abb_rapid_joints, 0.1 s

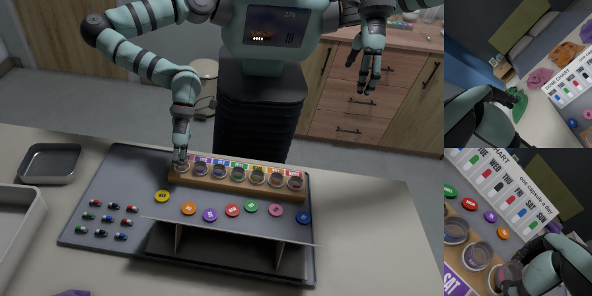R joints 50 76 -61 131 59 -87 111, 438 -257 82, 0 0 -100, 99 -15 0, 28, tips 13 19 104, 17 60 105, 3 61 105. L joints 122 65 -80 113 118 -99 107, 474 107 391, 0 0 -100, -100 0 0, 81, tips 13 10 103, 18 -89 104, 3 -90 105. Torso joints 246. Base. Camera 1042 -196 721, -71 5 -70, 0 100 7
T_ROB_R: MoveAbsJ [50.3,75.9,-61.5,131.5,58.8,-87.0,111.0], vmax, fine, tool0;
T_ROB_R: g_MoveTo 28.2;
T_ROB_R: Set_thumb [13.2,19.3,104.3];
T_ROB_R: Set_index [17.5,59.6,105.3];
T_ROB_R: Set_middle [3.1,60.7,105.3];
T_ROB_L: MoveAbsJ [122.0,64.6,-79.8,112.8,117.7,-99.4,106.8], vmax, fine, tool0;
T_ROB_L: g_MoveTo 80.6;
T_ROB_L: Set_thumb [12.7,10.3,103.3];
T_ROB_L: Set_index [17.8,-89.0,104.3];
T_ROB_L: Set_middle [3.4,-89.5,105.2];
Set_torso [246.1];
Set_base [0.0,0.0,0.0];

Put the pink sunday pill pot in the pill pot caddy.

T_ROB_R: MoveAbsJ [49.5,75.1,-61.8,130.8,57.3,-86.6,111.0], vmax, fine, tool0;
T_ROB_R: g_MoveTo 13.2;
T_ROB_R: Set_thumb [14.2,33.6,100.8];
T_ROB_R: Set_index [17.1,51.1,103.4];
T_ROB_R: Set_middle [3.9,55.4,104.1];
Set_base [-0.1,-0.1,0.0];
